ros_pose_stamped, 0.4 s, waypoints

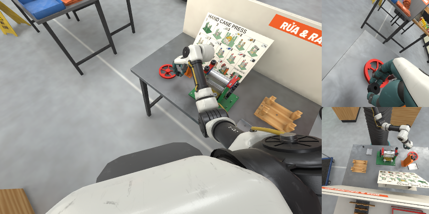R 575 -262 126, 0 0 -100, 86 50 0, 17, tips 15 32 123, 23 63 125, 6 65 125, -10 42 56, -22 42 51. Base. Camera 56 -20 733, 47 -12 -87, -25 -97 0
pose: {position: {x: 0.5745, y: -0.2622, z: 0.1265}, orientation: {x: -0.499, y: -0.867, z: -0.001, w: 0.002}}
gripper: {position: 0.0170}
thumb: {thumb_x: 0.0151, thumb_y: 0.0318, thumb_z: 0.1235}
index: {index_x: 0.0232, index_y: 0.0629, index_z: 0.1249}
middle: {middle_x: 0.0058, middle_y: 0.0647, middle_z: 0.1248}
ring: {ring_x: -0.0104, ring_y: 0.0422, ring_z: 0.0559}
little: {little_x: -0.0218, little_y: 0.0417, little_z: 0.0508}
base: {forward: 0.0000, left: 0.0000, turn_left: 0.000}

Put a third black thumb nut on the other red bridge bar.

pose: {position: {x: 0.5922, y: -0.2964, z: 0.2116}, orientation: {x: -0.305, y: -0.952, z: -0.006, w: 0.006}}
gripper: {position: 0.0018}
thumb: {thumb_x: 0.0172, thumb_y: 0.0578, thumb_z: 0.1135}
index: {index_x: 0.0214, index_y: 0.0492, index_z: 0.1199}
middle: {middle_x: 0.0056, middle_y: 0.0503, middle_z: 0.1189}
ring: {ring_x: -0.0104, ring_y: 0.0433, ring_z: 0.0558}
little: {little_x: -0.0214, little_y: 0.0417, little_z: 0.0507}
base: {forward: -0.0001, left: 0.0000, turn_left: 0.000}
